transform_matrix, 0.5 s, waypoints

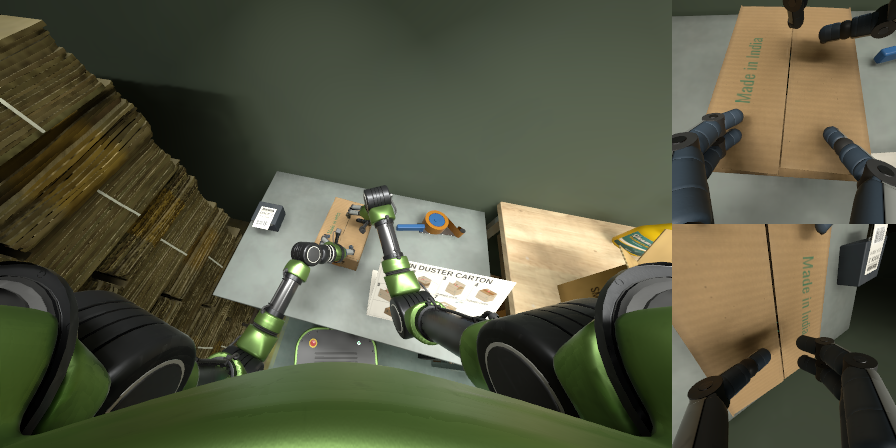R 586 -77 175, 38 47 -80, 27 77 58, 27, tips 0 -23 146, 12 21 147, -12 21 146. L 481 -11 144, 63 -16 -76, -33 -94 -8, 85, tips 0 51 146, 12 -50 146, -12 -52 146. Base. Head 0 60. Camera 97 1 963, 50 0 -87, 0 -100 0
right matrix: -0.883 0.271 0.384 0.586 0.439 0.767 0.468 -0.077 -0.168 0.582 -0.796 0.175; gripper: 0.027; thumb: 0.000 -0.023 0.146; index: 0.012 0.021 0.147; middle: -0.012 0.021 0.146
left matrix: 0.703 -0.331 0.629 0.481 -0.299 -0.941 -0.161 -0.011 0.645 -0.075 -0.761 0.144; gripper: 0.085; thumb: 0.000 0.051 0.146; index: 0.012 -0.050 0.146; middle: -0.012 -0.052 0.146
base: 0.000 0.000 0.000
head: 0.002 1.046

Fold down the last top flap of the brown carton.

right matrix: -0.322 0.629 0.708 0.695 0.936 0.323 0.140 -0.131 -0.141 0.708 -0.693 0.234; gripper: 0.050; thumb: 0.000 -0.034 0.146; index: 0.012 0.033 0.147; middle: -0.012 0.033 0.146
left matrix: 0.710 -0.328 0.623 0.481 -0.304 -0.941 -0.150 -0.009 0.636 -0.083 -0.768 0.136; gripper: 0.091; thumb: 0.000 0.056 0.145; middle: -0.012 -0.054 0.146
